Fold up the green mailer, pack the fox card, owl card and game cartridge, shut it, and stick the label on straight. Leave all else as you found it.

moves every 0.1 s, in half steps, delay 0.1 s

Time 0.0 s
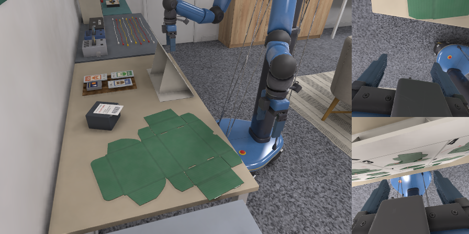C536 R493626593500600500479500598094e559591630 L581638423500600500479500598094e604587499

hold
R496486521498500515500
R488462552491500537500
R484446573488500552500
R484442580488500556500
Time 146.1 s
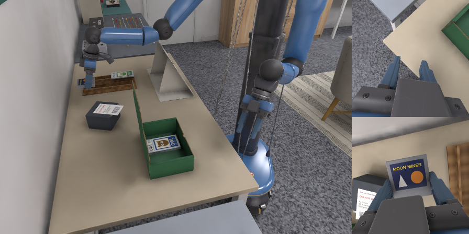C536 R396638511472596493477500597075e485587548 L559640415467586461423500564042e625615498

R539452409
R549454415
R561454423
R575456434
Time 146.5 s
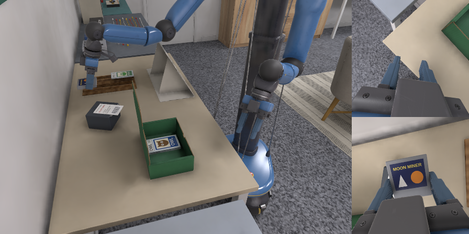C536 R406628492472596493477500597075e489585538 L559640415467586461423500564042e625615498

R585458445500498500500
R588460447
R590464453
R595484478
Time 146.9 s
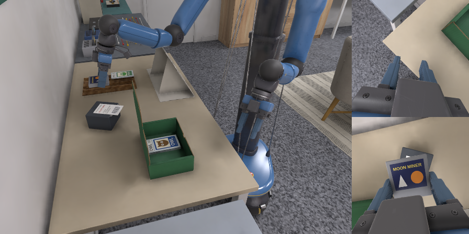C536 R424619479471595493476500597075e497589532 L559640415467586461423500564042e625615498

R599508509
R596528533
R592538545
R591544546
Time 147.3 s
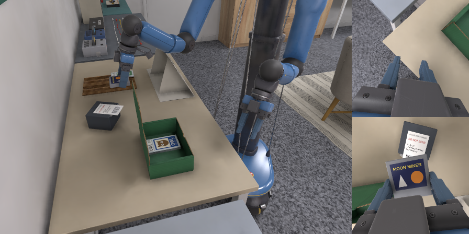C536 R445621481471595493476500597075e510599535 L559640415467586461423500564042e625615498

R591548537
R588554507
R587556475
R582554453
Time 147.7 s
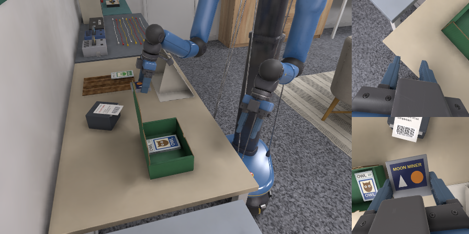C536 R465632485471596493476500597075e525609546 L559640415467586461423500564042e625615498

R573550442
R555538433
R537524424
R528518418
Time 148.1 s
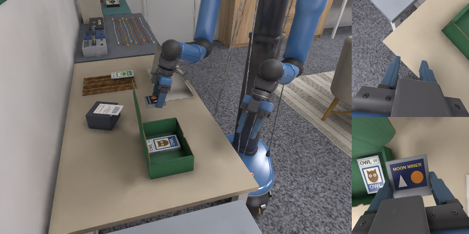C536 R480642471471596493476499597075e532609544 L559640415467586461423500564042e625615498

R522514417
R521512416
R522512414
R523512415
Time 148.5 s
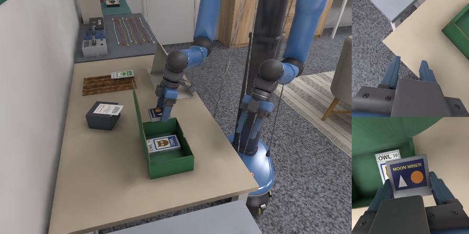C536 R485646452472596494476499597075e530604532 L559640415467586461423500564042e625615498

R521510423
R513506454
R505500484
R500498500
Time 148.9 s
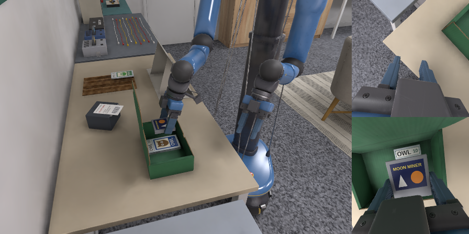C536 R488648439471596493476499597075e530596519 L559640415467586461423500564042e625615498

hold
hold
hold
R496538500
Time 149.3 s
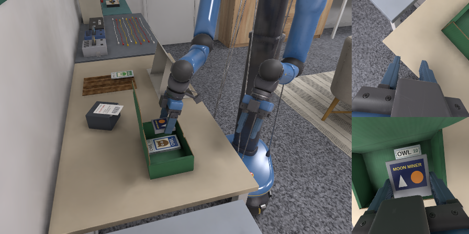C536 R488648439472596493476500597075e529596519 L559640415467586461423500564042e625615498

R494576498
R496582500
R499570502
R501552503
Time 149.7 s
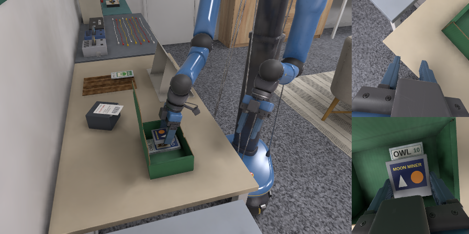C536 R487662439472596493476500597075e529595518 L559640415467586461423500564042e625615498

R500530500498500499510
R500512500498500499509
R502504501500500500500
hold
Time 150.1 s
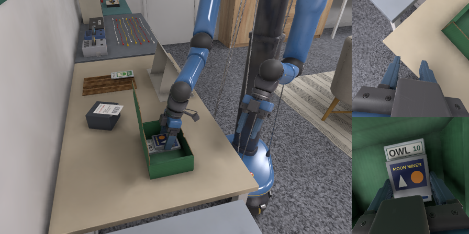C536 R487668439472596493476500597075e528594517 L559640415467586461423500564042e625615498

hold
hold
hold
hold
R503462502
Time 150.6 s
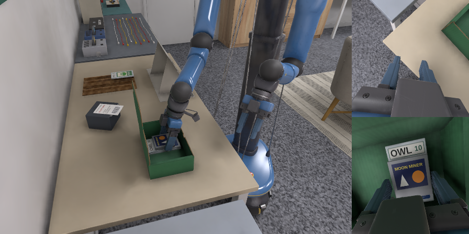C536 R487668439472596493476500597084e528594517 L559640415467586461423500564042e625615498

R505422503
R504402500
R509408508499500502500
R527444529488500511500
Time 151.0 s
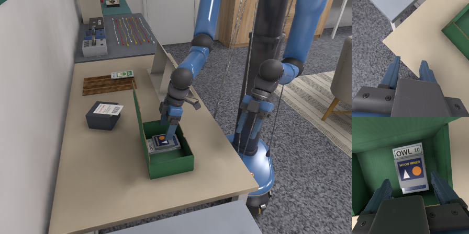C536 R488652439472596492476501597084e529596520 L559640415467586461423500564042e625615498

R546482551477500521500
R555498566473500523500
R556498569471500524500
R555500566469500526500
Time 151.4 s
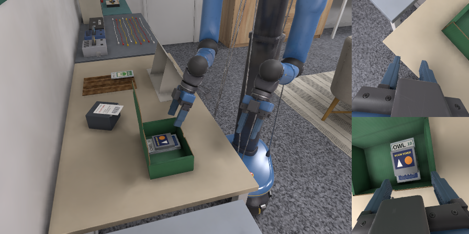C536 R498647450458588477475513596084e538608537 L559640415467586461423500564042e625615498

R549500560473500523500
R530500535484500514500
R510500511494500506500
hold
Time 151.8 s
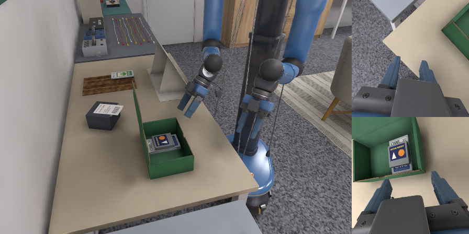C536 R507647460447577463472525593084e545614560 L559640415467586461423500564042e625615498

hold
R501500503
hold
R501494503 L502494501
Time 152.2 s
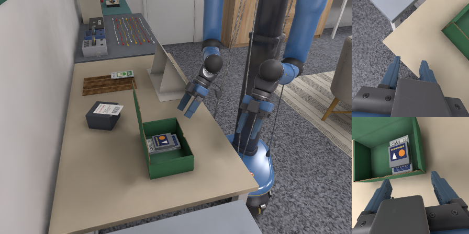C536 R506647460447576463472525593084e545614560 L559640415467586461423500564042e625615498

R500482500e499482497 L500482500e500484500
R498468499e499466497 L500468500e500466500
R500462500e500458500 L500462500e502458501
R502470501e500466500 L500470500e502466501
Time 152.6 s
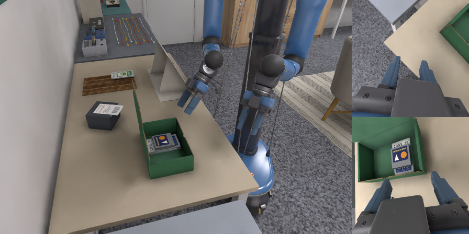C536 R506642460447577464472525593084e545611560 L559635415467586461423500564042e625611497

R502484501e501482498 L500484500e500482500
hold
L500498500
L500498500
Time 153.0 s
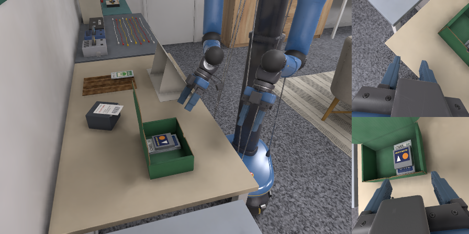C536 R507639460447577464472525593084e545606560 L559632415467586461423500564042e625607498

hold
R500498500
B501504497
B504512489
B508521479
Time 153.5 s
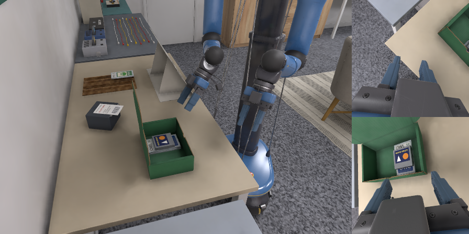C536 R506639460447576464472525593084e546606560 L559632415467586461423500564042e625607497

B511530470
B515539462
B518546454
B521552448
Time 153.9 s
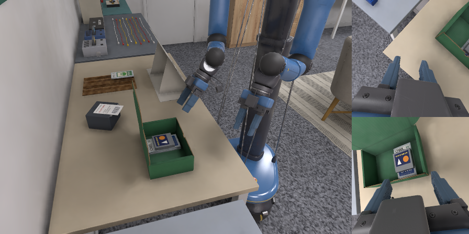C536 R505639457444576468481525595084e553606553 L553632408464586464429500571042e626607483

B523556443
B525559440
B526560439
B526561438
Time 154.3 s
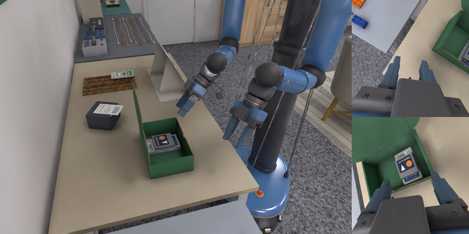C536 R502639451439576478497525597084e565606537 L541632393458586471442500582042e625607456

B525559439
B523556442
B521552447
B519546453
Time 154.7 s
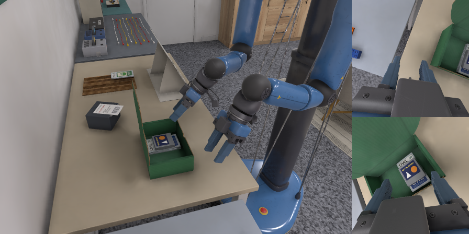C536 R496639445436576490515525596084e575606518 L524632381454586479459499591042e619607427

B516539460
B512531468
B508523477
B505514487
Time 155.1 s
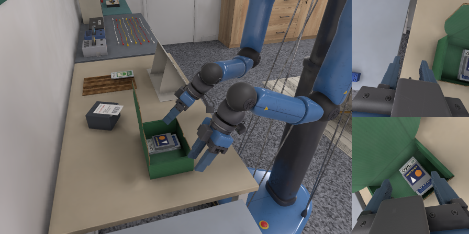C536 R492639441436577499527525593084e579606504 L511632374451586486471499596042e611607408

hold
hold
R484488528500468504460 L486494507503528507500 B500500500
R469478549500438512460 L472492506509556513500
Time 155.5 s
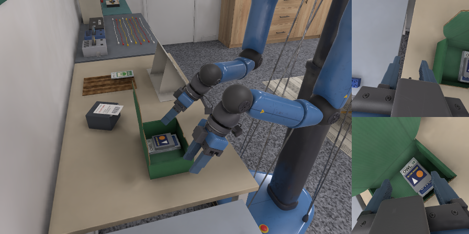C536 R491639441436577500529525592084e580606501 L509632373451586487473500596042e610607405

R468474551499432513460 L470492502510560514500
R470476543499438513500 L471492501509556513500
R471476541500442512500 L473492502507554512500
R472478544500442512470 L473492504507554512500
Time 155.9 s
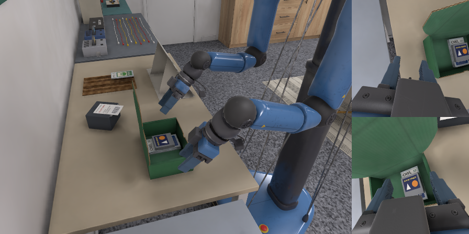C536 R484634451437571469482526595072e588607511 L502630375443581515515493599042e604606401

R472478544499440513500 L473492504509554513500
R466480545500436514500 L471492505509556513500
R462482549500430514500 L468494506509562513500
R458488551500426514500 L462494507509566513500
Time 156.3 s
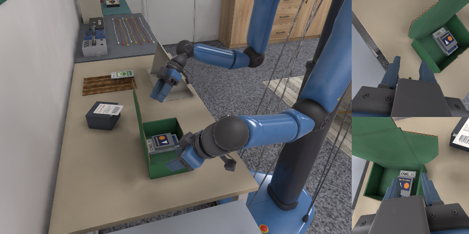C536 R478629461451565442440523577044e583607510 L496629375448574543555490583042e592603392

R454494554500422514500 L455492507509568515500
R458498544500430514500 L451490509509560513500
R463496531500444512500 L452492512506546509500
R471498519499454509500 L454494513505538508500
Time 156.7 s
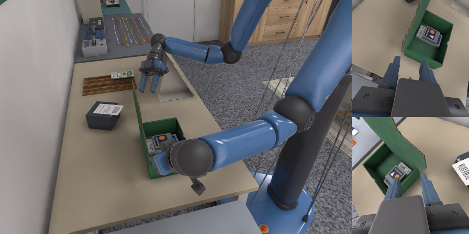C536 R468628472483561423406514532042e558602512 L486627377469565569589493546042e572592379

R473496513501458510500 L460494510505532508500
R469496497502456508500 L478496505501518506500
R462496478502456508500
R460496470501456510500
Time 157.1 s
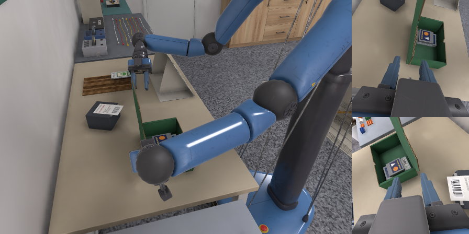C536 R461627475506561421400508498042e537592515 L478626379483562577597497524042e557578373

R475496479500470507500
R493498493501488503500
hold
hold
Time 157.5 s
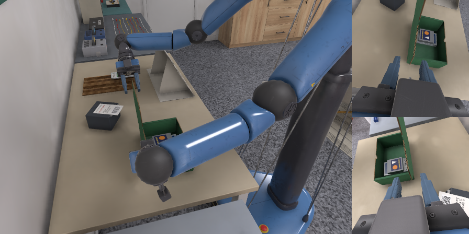C536 R455626470521561424403503475042e522580513 L478626379483562577597497524042e557578373

hold
hold
hold
R498502499
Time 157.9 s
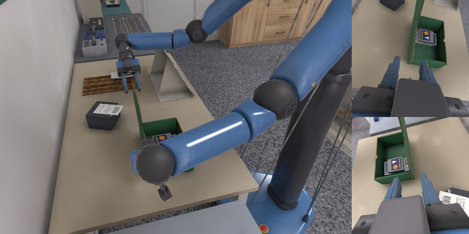C536 R456626471521561424403503476042e522580513 L478626379483562576597497524042e557578373

hold
hold
R505510484 L498512518
R509524470 L493524533
